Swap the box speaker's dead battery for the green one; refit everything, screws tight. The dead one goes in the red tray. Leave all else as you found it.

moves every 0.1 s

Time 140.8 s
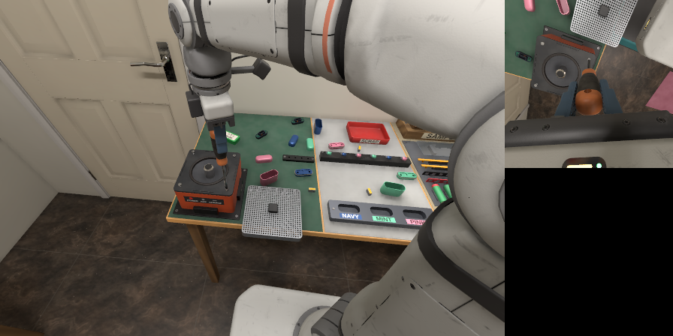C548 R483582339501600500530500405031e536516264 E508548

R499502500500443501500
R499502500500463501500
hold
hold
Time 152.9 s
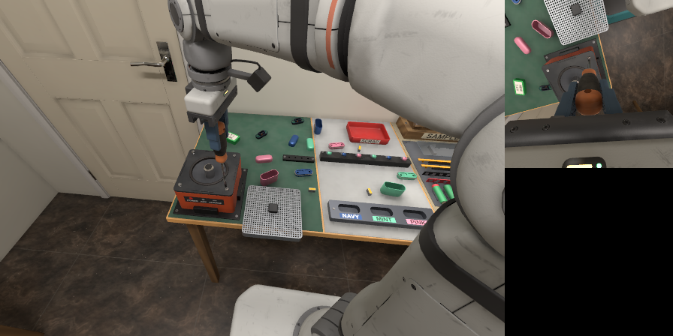C548 R483580340500600500458500409031e536516264 E508548

R500500500500560500500
R500500500500560500500
R501499500500559500500
R501500500499559500500
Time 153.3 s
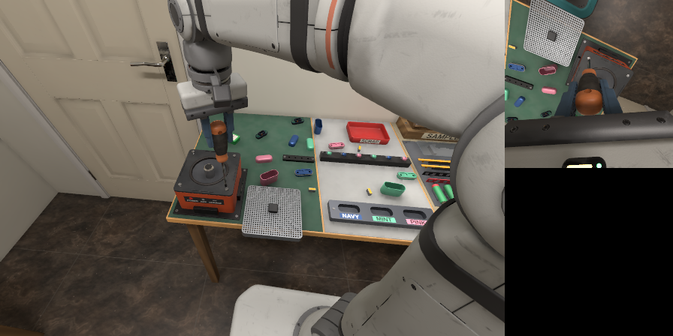C548 R483580340500600500404500472031e536516264 E508548

R500500500500560500500
R500500500500560500500
R500499500500560500500
R501499500500560500500
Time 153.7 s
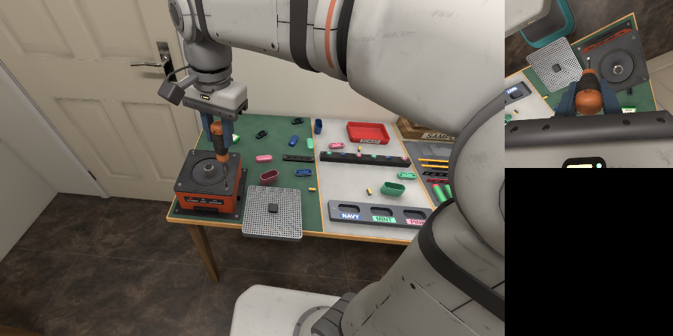C548 R483580340500600500416500555031e536516264 E508548

R501499499500560500500
R500500499500560500500
R500500500500560500500
R500500500500560500500
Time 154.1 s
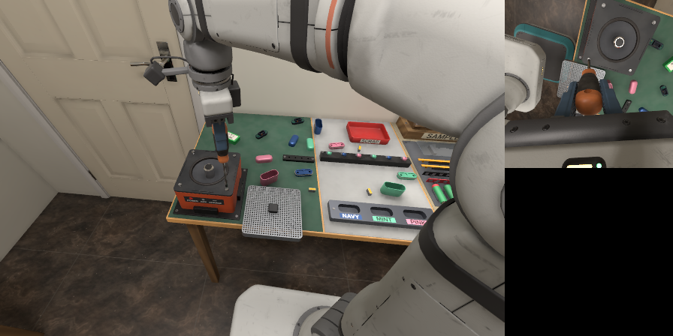C548 R483581339500600500476500597031e536516264 E508548

R500499499500560500500
R500499499500559500500
R500500500500555500500
R500504500500536500500
